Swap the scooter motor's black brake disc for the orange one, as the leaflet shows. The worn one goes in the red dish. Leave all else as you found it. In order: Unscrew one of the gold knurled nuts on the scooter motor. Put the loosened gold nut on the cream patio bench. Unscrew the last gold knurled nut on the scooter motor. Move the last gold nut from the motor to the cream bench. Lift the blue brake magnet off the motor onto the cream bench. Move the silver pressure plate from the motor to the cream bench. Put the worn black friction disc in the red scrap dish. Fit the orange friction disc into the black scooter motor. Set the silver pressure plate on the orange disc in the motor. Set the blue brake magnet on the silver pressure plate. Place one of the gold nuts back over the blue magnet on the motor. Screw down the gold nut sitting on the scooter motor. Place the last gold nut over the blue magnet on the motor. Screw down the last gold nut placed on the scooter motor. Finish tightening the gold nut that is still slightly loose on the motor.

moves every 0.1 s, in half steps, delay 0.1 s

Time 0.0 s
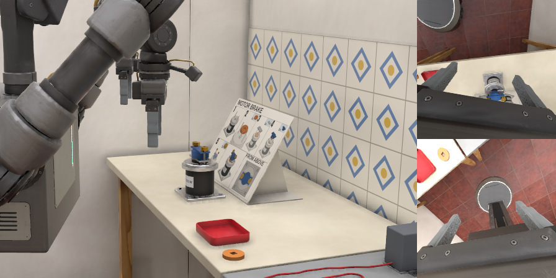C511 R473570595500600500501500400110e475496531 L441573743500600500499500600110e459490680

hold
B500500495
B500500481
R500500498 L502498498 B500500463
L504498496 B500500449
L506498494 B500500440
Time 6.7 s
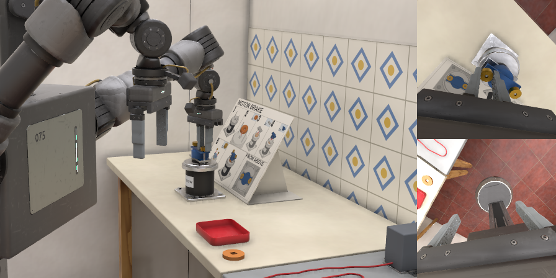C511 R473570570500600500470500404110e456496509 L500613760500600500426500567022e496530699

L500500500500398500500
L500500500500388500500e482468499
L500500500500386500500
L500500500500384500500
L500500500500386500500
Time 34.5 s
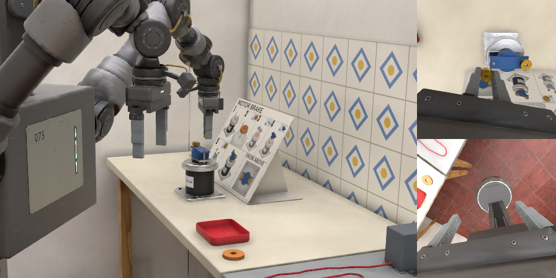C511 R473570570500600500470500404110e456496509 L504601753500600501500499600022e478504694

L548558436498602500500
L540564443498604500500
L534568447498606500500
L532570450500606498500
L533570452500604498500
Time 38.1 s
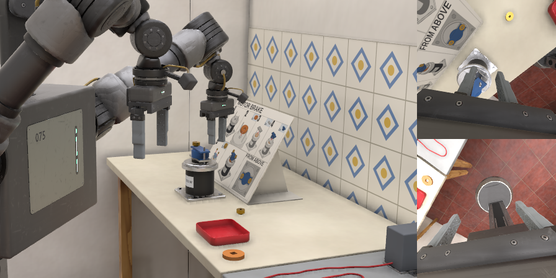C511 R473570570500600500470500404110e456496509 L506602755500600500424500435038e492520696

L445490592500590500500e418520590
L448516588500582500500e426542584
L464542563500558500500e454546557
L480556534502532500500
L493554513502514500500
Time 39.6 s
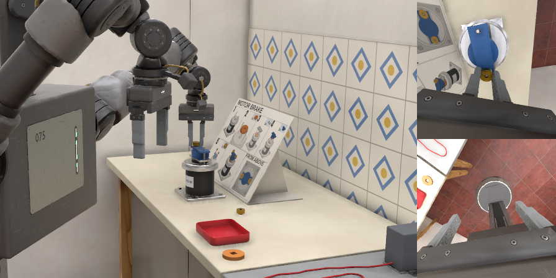C511 R473570571500600500471500404110e456496509 L493613777500600500400500504022e478533715

hold
L502500500500492500500
L502500500500452500500
L502500500500408500500
L502500500500388500500
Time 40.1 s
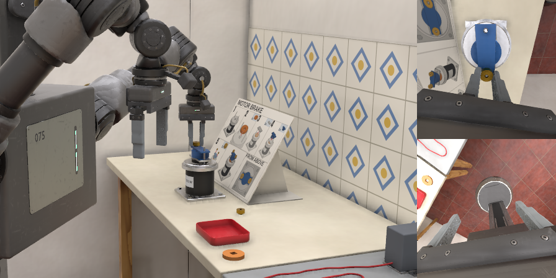C511 R473570570500600500471500404110e456496509 L493613777500600500405500469022e477531715

L502500500500382500500
L502500500500384500500
L502500500500384500500
L502500500500384500500
L502500500500384500500
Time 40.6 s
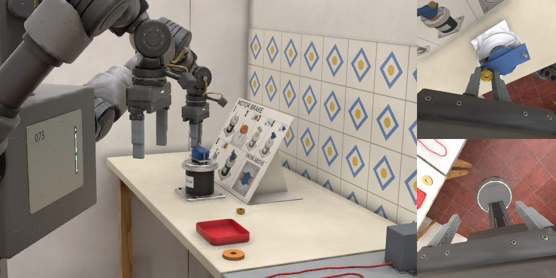C511 R473570570500600500470500404110e456496509 L493613777500600500494500400022e474525714

L502500500500382500500e478476498
L502500500500384500500
L502500500500384500500
L502500500500384500500e490494501
L502500500500382500500e498500500
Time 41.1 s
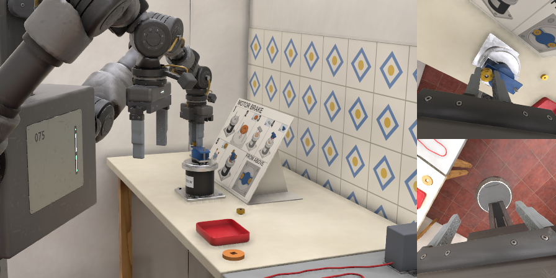C511 R473570570500600500471500404110e456496509 L493613777500600500580500440022e469520714

L502500500500384500500e502500500
L502500500500384500500
L502500500500384500500e498500500
L502500500500382500500e504502500
L502500500500384500500e502502500
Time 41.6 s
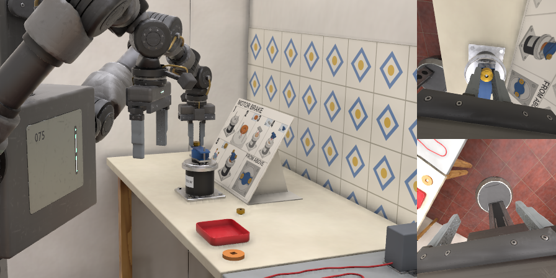C511 R473570571500600500470500404110e456496509 L493613777500600500590500543022e469520714

L502500500500384500500e500500500
L502500500500384500500e500500500
L502500500500382500500e500500500
L500500500500390500510
L500500500500434500509
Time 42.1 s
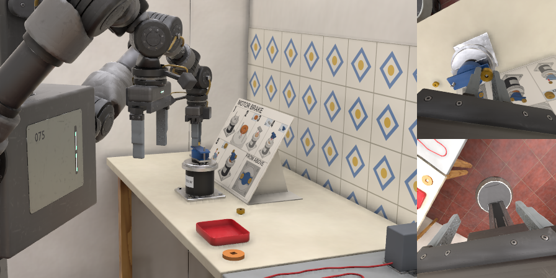C511 R473570570500600500471500404110e456496509 L493613777500600500505500600022e468520714

L500500500500476500500
L500500498
L500500498500508500500
L500498500500548500500e516506497
L500498500500588500500
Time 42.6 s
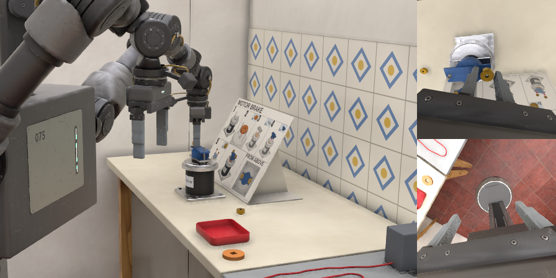C511 R473570570500600500470500404110e456496509 L493612777500600500510500600031e469520714

L500500500500608500500
L500500500500612500500
L498500500500612500500
L498500500500612500500
L500500500500612500500
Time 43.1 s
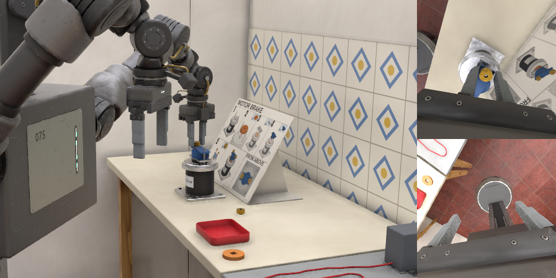C511 R473570571500600500471500404110e456496509 L493613777500600501591500542031e474524713

L500500500500612500500
L500500498498612500500
L500498498498610500500
L498498500500612498500
L500500500500610498500
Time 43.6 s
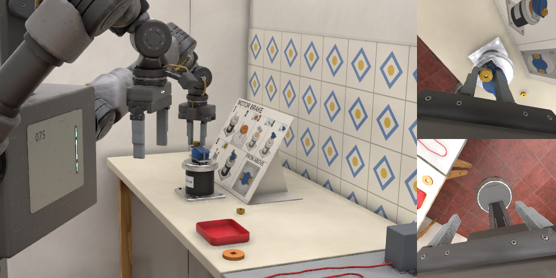C511 R473570571500600500471500404110e456496509 L493612777500600500581500441031e478531714

L500500498500610500500
L500500500500612500500e500512504
L500500500500612500500e494498504
L498498498498610500500e494498502
L498498498500610500500e500500500
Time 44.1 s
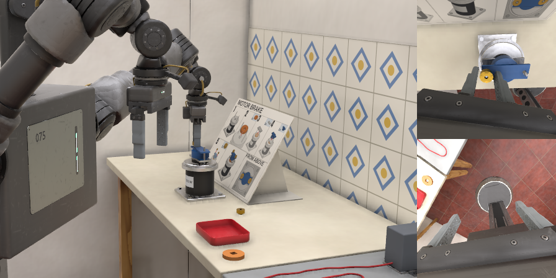C511 R473570571500600500470500404110e456496509 L493612777500600500489500401031e478533715

L500500500500612500500e500502500
L500500500500612500500e500500500
L500500500500612500500e500500500
L498500500500612500500e500500500
L500498500500614500500e500500500
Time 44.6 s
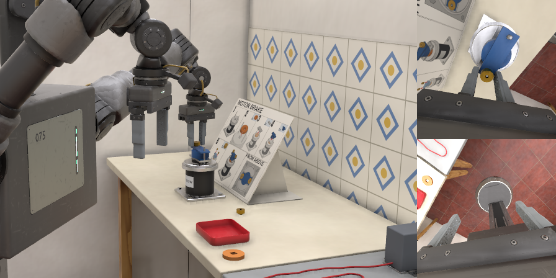C511 R473570571500600500470500404110e456496509 L493613777500600500404500470031e479534715

L500498498500612500500e500500500
L500500498500612500500e500500500
L500500500500612500500e500502500
L500498500500606500480
L498500500500564500500
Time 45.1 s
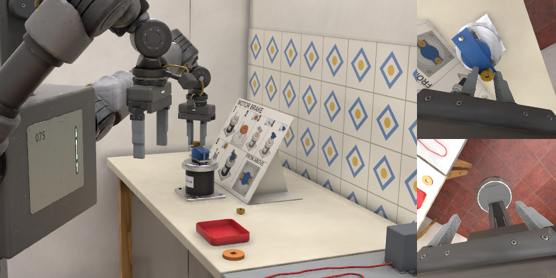C511 R473570571500600500470500404110e456496509 L493612777500600500423500564031e479535716

L500500500500522500500
hold
L500498498
hold
hold
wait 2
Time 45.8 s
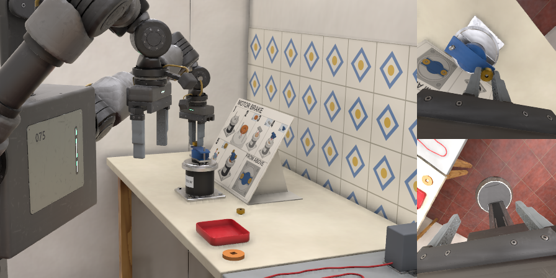C511 R473570571500600500470500404110e456496509 L493613777500600500426500567022e479536716

L500498498500454500500
L500498498500408500500
L500498498500392500500e491468493
L500498498500388500500
L500498498500388500500
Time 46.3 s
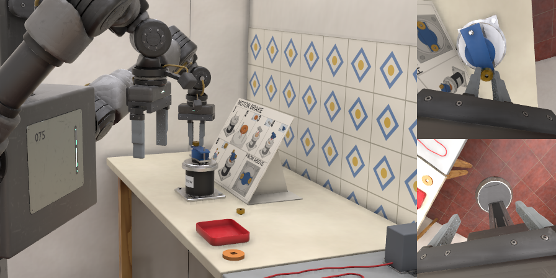C511 R473570571500600500471500404110e456496509 L493613777500600500401500487022e477530714

L502498498500388500500
L502498498500390500500
L502498498500390500500
L502498498500390500500
L502498498500388500500
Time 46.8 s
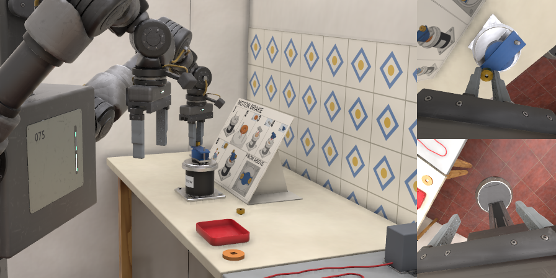C511 R473570571500600500471500404110e456496509 L493613777500600500451500413022e474524713

L502498498500388500500e476478500
L504498500500388500500
L504498500500390500500
L504498500500388500500e490492501
L504498500500388500500e498498500
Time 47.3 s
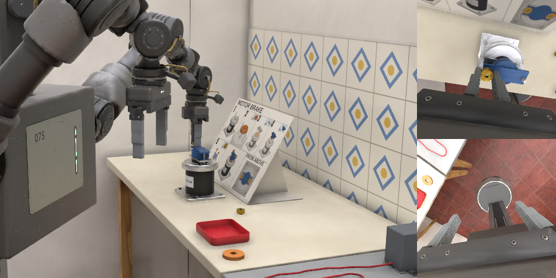C511 R473570571500600500470500404110e456496509 L493613777500600500551500414022e469520714

L504498500502390500500e500500502
L502498500502390500500e500500500
L502498500502388500500e502500500
L502498502502388500500
L502498500500390500500e500500500
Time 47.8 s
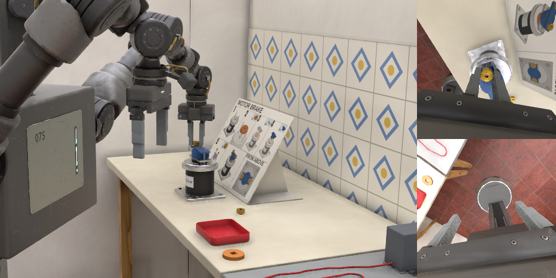C511 R473570570500600500470500404110e456496509 L493612777500600500600500500022e468520714

L502498500500390500500
L502498500500390502500e502500500
L502498500500390502500e504502500
L500498500500390500500e502500500
L500498500500388500500
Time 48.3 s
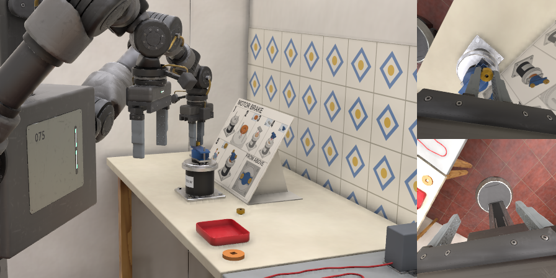C511 R473570571500600500470500404110e456496509 L493612777500600500551500586022e468520714

L500498500500396500510e500500500
L500498500500436500509
hold
L500500498500496500500
L498500500500508500500
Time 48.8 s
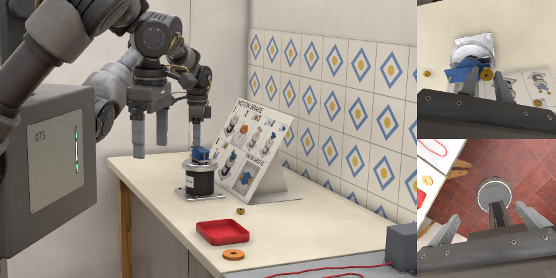C511 R473570570500600500470500404110e456496509 L493612777500600500503500600031e468520714

L498500500500548500500
L500500500500588500500
L500500498500608500500
L500500500500612500500
L500500500500612500500
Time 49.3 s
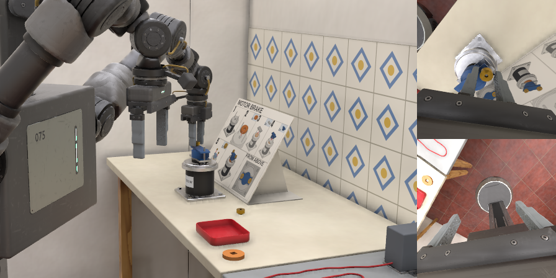C511 R473570571500600500470500404110e456496509 L493612777500600500572500569031e472522713

L500500500500610500500
L500498500500612500500
L500498500500612500500
L500500498500612500500
L498500498500612500500
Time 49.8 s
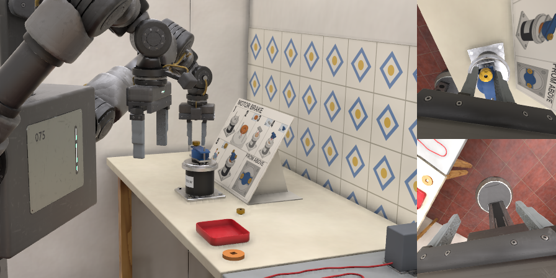C511 R473570571500600500470500404110e456496509 L494612777500600501596501472031e477528714

L498500500498612500500
L500500500498612500500
L500500500500610498500
L500498500500610498500e502508502
L500500498500612500500e498496500
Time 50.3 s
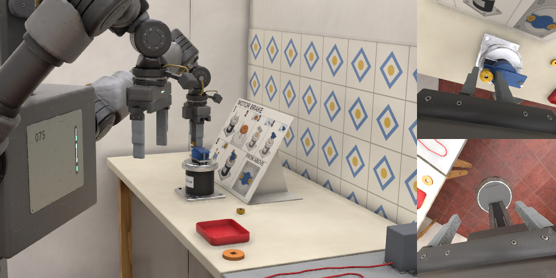C511 R473570571500600500470500404110e456496509 L493612777500600500522500403031e479534715

L500500498500612500500e498498500
L498498498500612500500e498500502
L498498500500610500500e498500502
L500500500500610500500e500500500
L500500500500612500500e500500500
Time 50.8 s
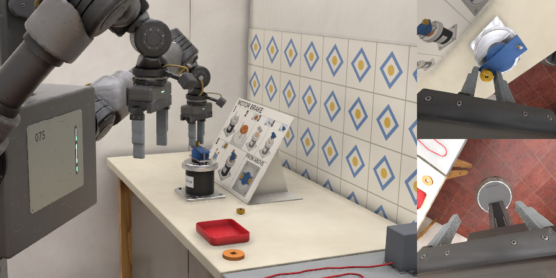C511 R473570571500600500470500404110e456496509 L493612777500600500426500432031e479533715

L500500498500612500500e500500500
L500500498500614500500e498498500
L500498500500612500500e498500500
L500498500500612500500e500500500
L498500500500612500500e502502498
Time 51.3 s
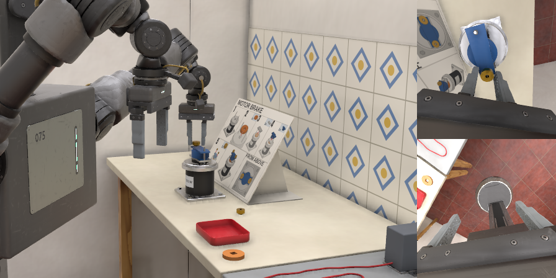C511 R473570571500600500470500404110e456496509 L493612777500600500405500531031e478533715

L500500500500604500480
L500500500500564500500
L498500500500522500500
hold
hold
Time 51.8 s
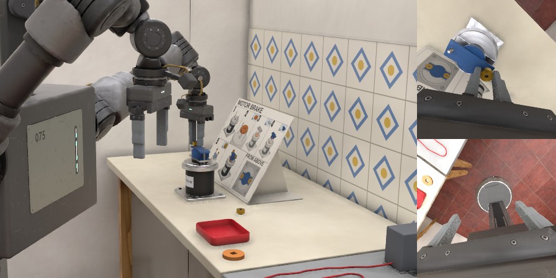C511 R473570571500600500470500404110e456496509 L493612777500600500432500573023e479535716

hold
L500498498500452500500
L500498498500406500500
L500498498500390500500
L500498498500386500500
L500498498500386500500e487468493
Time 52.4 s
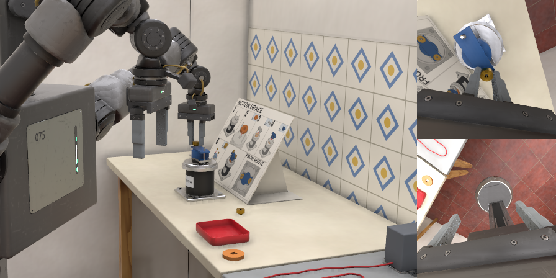C511 R473570571500600500471500404110e456496509 L493612777500600500401500516023e477531715

L500498498500388500500
L502498498500388500500
L502498498500388500500
L502498498500388500500
L502500498500386500500
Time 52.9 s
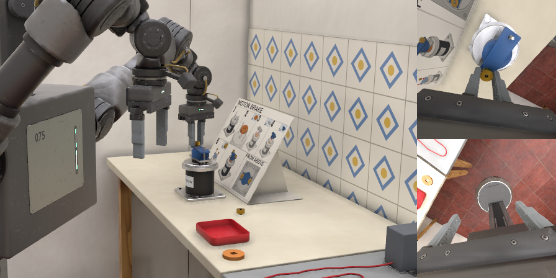C511 R473570571500600500471500404110e456496509 L493612777500600501437500422023e474524713

L502500498500386500500
L502498500500388498500e474482504
L502498500500388498500
L502498500500388500500e488494503
L504498500500388500500e498498500
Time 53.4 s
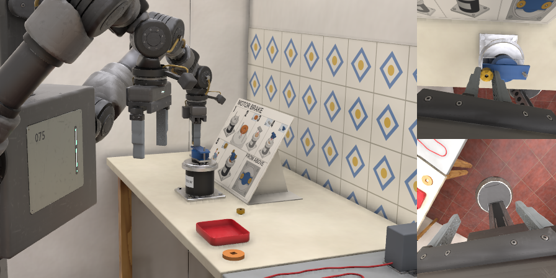C511 R473570570500600500470500404110e456496509 L493612777500600500538500407023e469520714

L504498500500388500500e498498500
L502498500502388500500e500500500
L502498500502388500500
L502498500502388500500e500498500
L502498500500388500500e506502500
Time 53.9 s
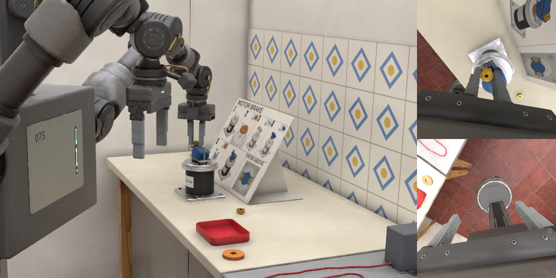C511 R473570571500600500470500404110e456496509 L493612777500600500600500498023e468520714

L502498500500388500500
L502498500500386500500e500500500
L500498500500386500500
L500498500500388500500e500500500
L500498500500388500500e504502498
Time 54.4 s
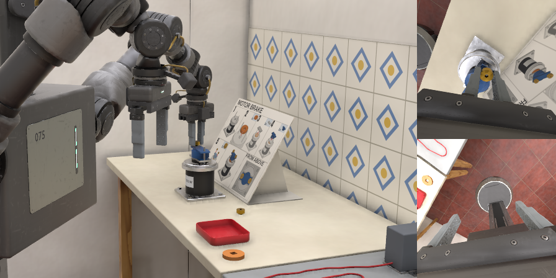C511 R473570571500600500470500404110e456496509 L493612777500600500560500580023e468520714

L500498500500396500510
L500498500500434500508
L500498500500476500500
hold
L500500498500508500500
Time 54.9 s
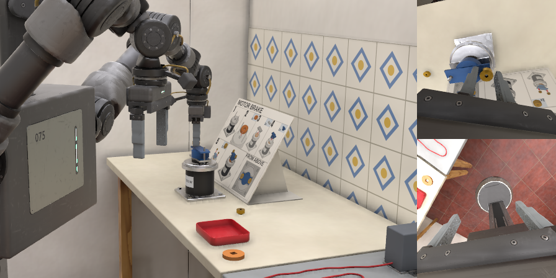C511 R473570571500600500470500404110e456496509 L493612777500600500503500600031e467520714

L500502498500548500500e518506495
L500500500500590500500
L500500500500608500500
L500500500500612500500
L498500500500612500500
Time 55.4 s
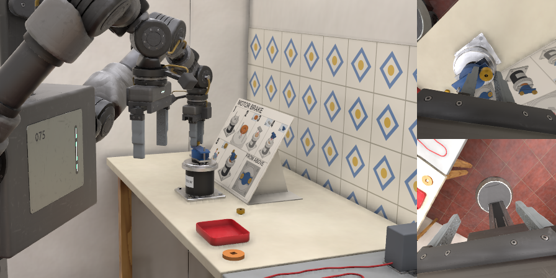C511 R473570571500600500470500404110e456496509 L494612777500600500564500577031e472522713

L498498500500612500500
L500498498500610500500
L500500500500612500500
L500500500500612500500
L500500500500612500500
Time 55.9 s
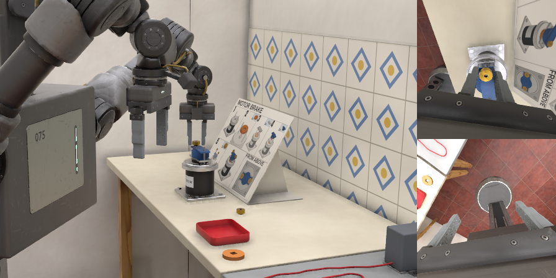C511 R473570570500600500471500404110e456496509 L493612777500600501598501482031e477528714

L500500500498610500500
L498500500498610500500
L498500498500612498500e504518506
L500498498500612498500e502504500
L500498498500612500500e498500502
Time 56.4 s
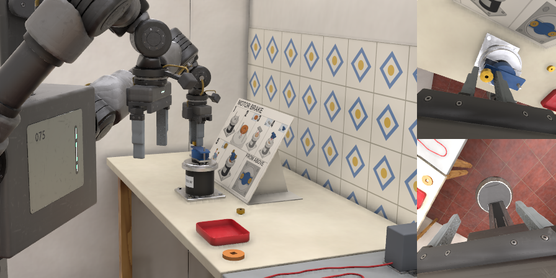C511 R473570571500600500471500404110e456496509 L493612777500600500533500406031e479533715

L500498498500612500500e498498502
L500500500500610500500e498500502
L500500500500612500500e498500502
L500500500500612500500e500502500
L500500500500612500500e500500500
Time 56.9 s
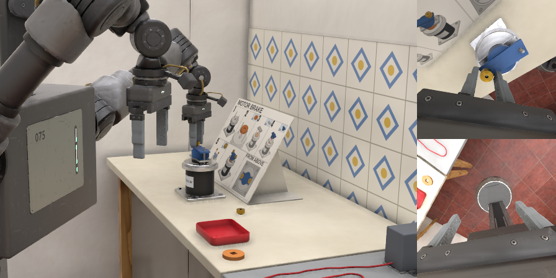C511 R473570571500600500470500404110e456496509 L493612777500600500434500425031e478533715

L498500498500610500500e498498500
L498500498500612500500e500500500
L500498500500612500500e500500500
L500498500500612500500e500500500
L500500500500612500500e500506502
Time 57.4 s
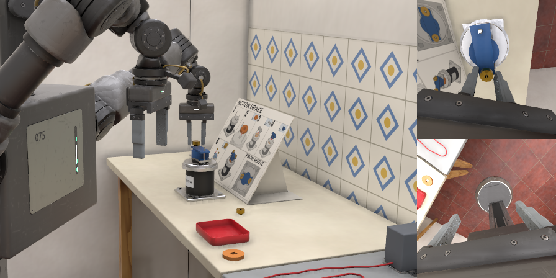C511 R473570571500600500470500404110e456496509 L493612777500600500402500520031e478533715

L500500500500604500480e502510502
L500500500500566500500
L500500498500524500500
hold
hold
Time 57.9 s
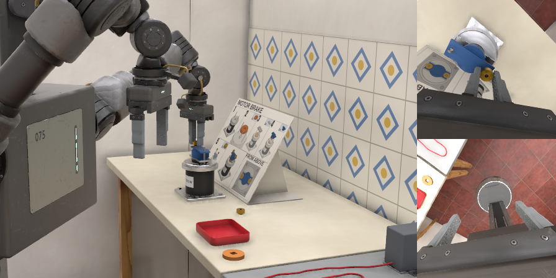C511 R473570571500600500471500404110e456496509 L493612777500600500432500573024e479535716

hold
L500498498500452500500
L500498498500404500500
L500498498500388500500e489468491
L500498498500386500500
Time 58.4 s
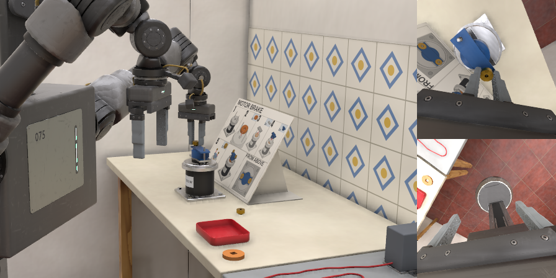C511 R473570571500600500471500404110e456496509 L493612777500600500404500526023e478531715

L500498498500386500500
L502498498500388500500
L502498498500388500500
L502498498500386500500
L502496498500386500500
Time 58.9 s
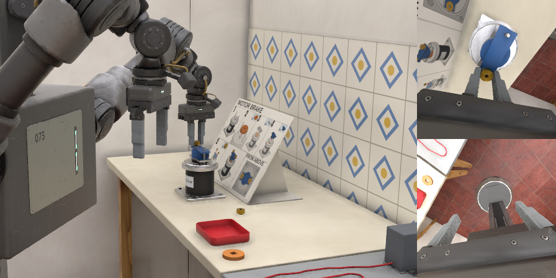C511 R473570571500600500471500404110e456496509 L493612777500600501430500429023e474525713

L502496498500386500500
L502496498500388498500
L504496500500386498500e474480504
L504496500500386500500
L504496500500386500500e490494501
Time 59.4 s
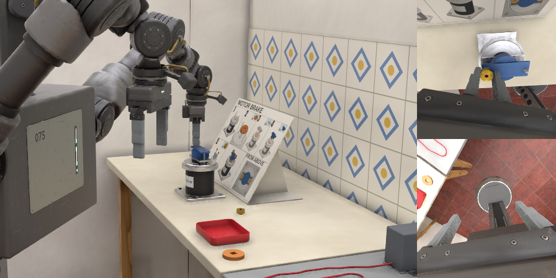C511 R473570571500600500470500404110e456496509 L493612777499600500538500408023e469520714

L504496500500386498500e498498498
L504496500502388500500
L502494500502386500500e498498500
L502494500502386498500e500500502
L502494500502388500500
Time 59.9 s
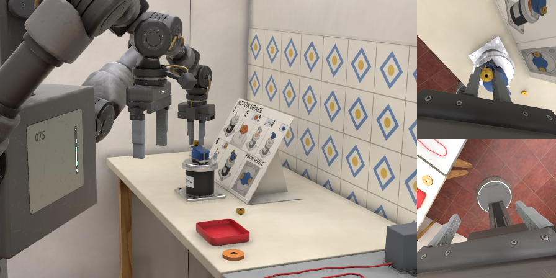C511 R473570571500600500471500404110e456496509 L493612777500600500597500478023e469520714

L502494500502388500500e498496500
L502494500502386500500e502500500
L502494500500386500500e502500500
L502494500502388500500
L500494500502388500500e498498500
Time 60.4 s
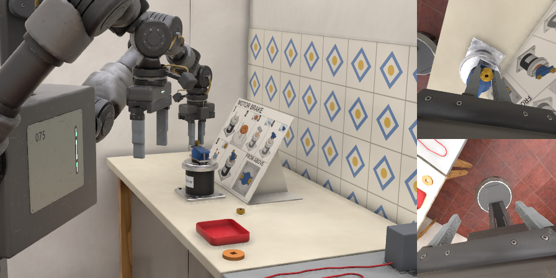C511 R473570571500600500470500404110e456496509 L493612777500600500567500574023e468519714

L500494500500386500500e502502498
L500494500500396500500
L500494500502434500500
L500494500500476500500
hold
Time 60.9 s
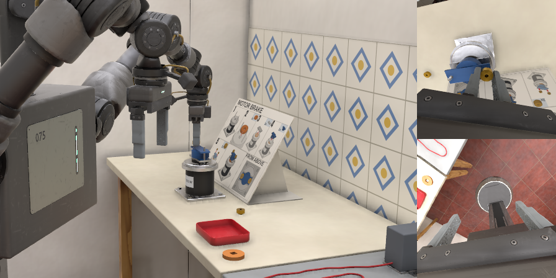C511 R473570571500600500470500404110e456496509 L493612777500600500502500600023e467520714

hold
L500494498502500500510
L500494498502500500508
hold
hold
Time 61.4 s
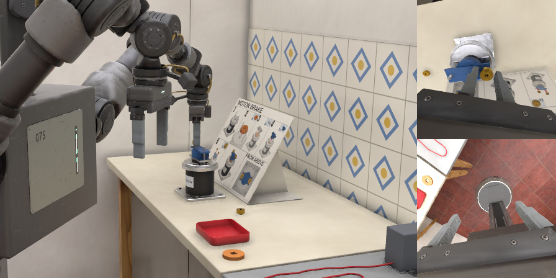C511 R473570571500600500470500404110e456496509 L493611777500600501502499600031e467519714

L498500500500508500500
L500500502498548500500
L500502500498590500500
L500502498500610500500
L500500498500612500500e526516496
